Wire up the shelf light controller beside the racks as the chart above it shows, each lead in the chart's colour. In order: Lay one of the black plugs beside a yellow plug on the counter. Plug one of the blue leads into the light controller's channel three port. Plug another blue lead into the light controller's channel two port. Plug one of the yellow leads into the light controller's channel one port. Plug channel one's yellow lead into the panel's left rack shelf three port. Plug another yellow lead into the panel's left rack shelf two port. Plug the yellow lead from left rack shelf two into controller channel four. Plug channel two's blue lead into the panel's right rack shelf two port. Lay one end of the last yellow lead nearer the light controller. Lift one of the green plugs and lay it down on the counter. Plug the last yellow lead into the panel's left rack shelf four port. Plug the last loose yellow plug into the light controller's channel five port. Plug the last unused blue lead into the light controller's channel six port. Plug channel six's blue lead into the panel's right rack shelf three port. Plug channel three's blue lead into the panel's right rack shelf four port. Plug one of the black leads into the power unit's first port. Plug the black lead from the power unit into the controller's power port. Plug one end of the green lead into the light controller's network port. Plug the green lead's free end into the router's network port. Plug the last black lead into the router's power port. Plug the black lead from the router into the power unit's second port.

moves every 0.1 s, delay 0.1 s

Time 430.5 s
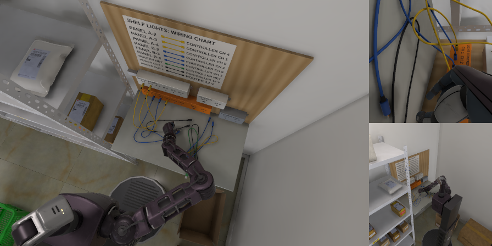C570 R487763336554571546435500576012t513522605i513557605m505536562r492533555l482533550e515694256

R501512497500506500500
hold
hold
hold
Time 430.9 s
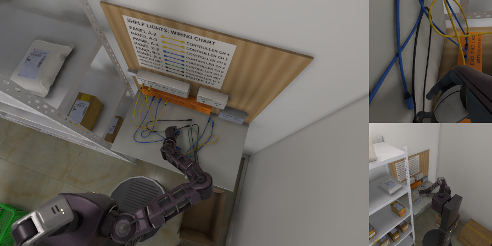C570 R488770333558571540444500583012t513522605i513557605m505536562r492533555l482533550e514700256

R498507500503502502500
R498515500506503503500
R498517499505503503500
R498513499
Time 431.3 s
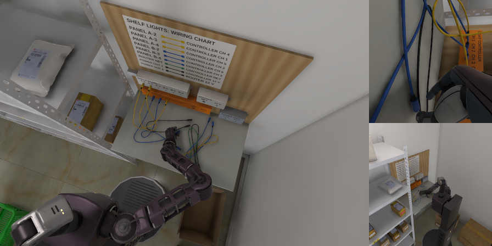C570 R488774333558570542446495584012t513522605i513557605m505536562r492533555l482533550e514704256

R498510500
R498507500
R499504500
hold
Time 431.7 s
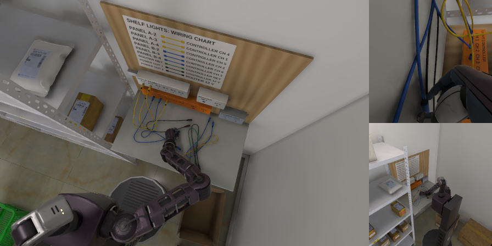C570 R488777333557570542447493584012t511522605i513557605m505536562r492533555l482533550e513708256

hold
R500502500
R500503500t502505500i500495500
hold
Rt503505500i501494500
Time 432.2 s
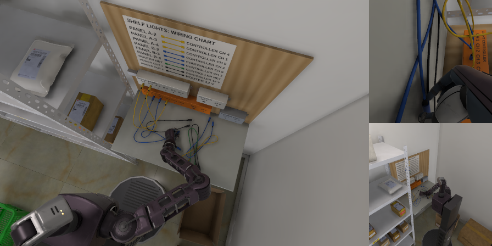C570 R488777333558570542447493584009t509523604i513555606m505536562r492533555l482533550e513708256

Rt503506500i501494500
Ri501493500
Rt503505500i501492499
Rt502505500i501491499
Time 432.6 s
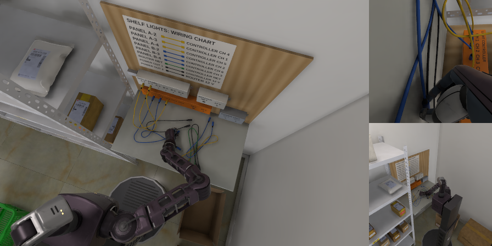C570 R488777334557570542447493584003t510528605i513551607m505536562r492533555l482533550e513708256

Rt502503499i501493498
Rt503508497i502489496m500500498r500501499l500500499
Rt503509497i502488496m500500497r500500497l500500498
Ri502491496
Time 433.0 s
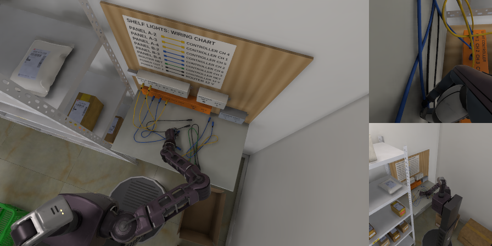C570 R488777334557570542447493584001t510528604i513547606m505536561r492534555l482533549e513708256

R500500499m500500497r500500498l501500498
R501498499m500500497r500500498l501501498
hold
Rt502507498i501491497m500500497r500500498l500500498
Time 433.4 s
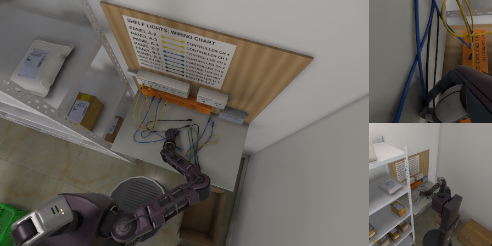C570 R488777333557570542447493584001t511529604i514548606m505536558r492534552l483533547e513708256

Rt501505499i500494499l500500498
Rm500501499r500501499
Ri501494498l500501500
R499497500t501506498m500500501
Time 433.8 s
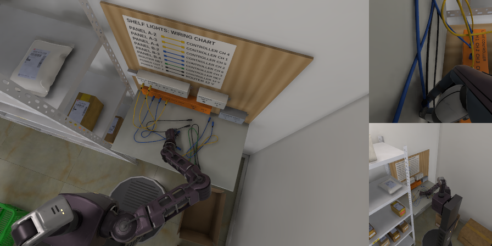C570 R488777333557570542447493584002t511528605i513548607m505537555r492534550l482534545e513708256

R499495500
R498489500501497500500
R496482502501492501500
R493471507501488502500e507478494
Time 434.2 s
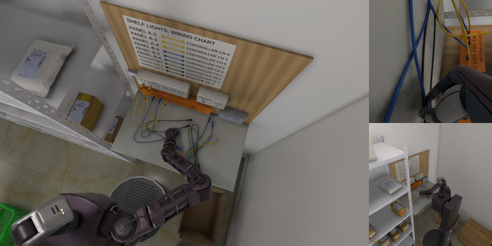C570 R488774334556570544445493583002t512528604i514548606m505537556r492535550l482534545e514707255

R489459513501486503500e506470497
R484452518501485503500e503464502
R482450521501486503500
R482452523501487503500
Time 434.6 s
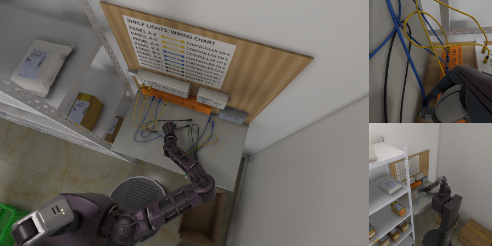C570 R483758340544571555430489571002t512528604i514548606m505537556r492535550l482534545e516696254

R482452526501487503500
R483454528501487503500
R483455531501486503500
R485457534502485503500
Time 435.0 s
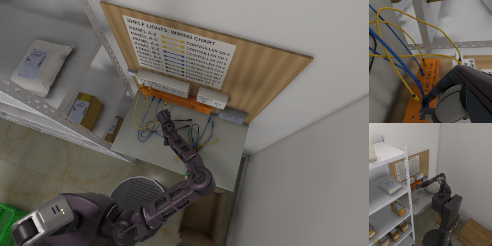C570 R476740351530572562419485557002t512528604i514548606m505537556r492535550l482534545e513682259

R488462536502484503500
R493470533501485503500
R497482526501487502500
R500492516501492502500t501508498i501493498
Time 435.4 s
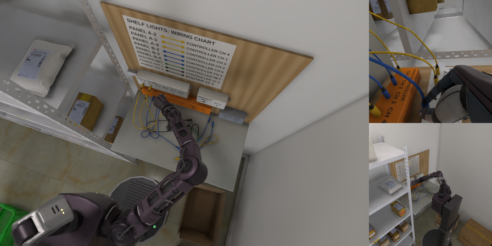C570 R472726365514572568410481538002t511528604i514548606m505537556r492535550l482534545e504670268

R500498506501496501500i501492498
Ri501493498m500500499
Rt501506498i501494498
Rm500500501
